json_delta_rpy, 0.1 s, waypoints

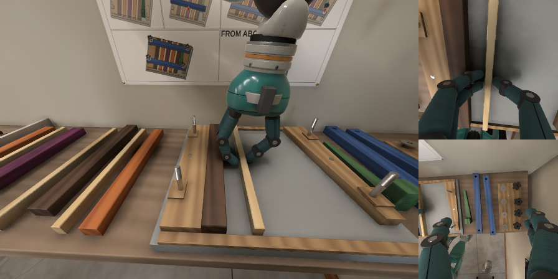R 435 -354 254, 25 3 -97, 10 -99 0, 126, tips 0 -75 146, 12 74 147, -12 74 147. L 410 -18 39, -1 7 -100, 12 -99 -7, 14, tips 0 16 145, 12 -16 147, -12 -16 146. Base. Head 9 33. Camera 196 14 210, 83 13 -55, 15 -99 0

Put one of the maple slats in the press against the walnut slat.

{"right": {"position": {"x": -0.5, "y": 0.0, "z": -1.0}, "rotation": {"roll": 0.6, "pitch": 0.1, "yaw": 0.0}, "thumb": {"thumb_x": 0.0, "thumb_y": 0.1, "thumb_z": 0.1}, "index": {"index_x": 0.0, "index_y": -0.1, "index_z": 0.0}, "middle": {"middle_x": 0.0, "middle_y": -0.1, "middle_z": 0.1}}, "left": {"position": {"x": 0.6, "y": -1.9, "z": 5.2}, "rotation": {"roll": 13.0, "pitch": 1.1, "yaw": 0.2}, "grip": 0.12, "thumb": {"thumb_x": 0.0, "thumb_y": 2.0, "thumb_z": 1.0}, "index": {"index_x": 0.0, "index_y": -0.5, "index_z": 0.0}, "middle": {"middle_x": 0.0, "middle_y": 0.4, "middle_z": -0.1}}, "base": {"forward": 0.1, "left": 0.2, "turn_left": 0.0}, "head": {"pan": -0.7, "tilt": -1.0}}
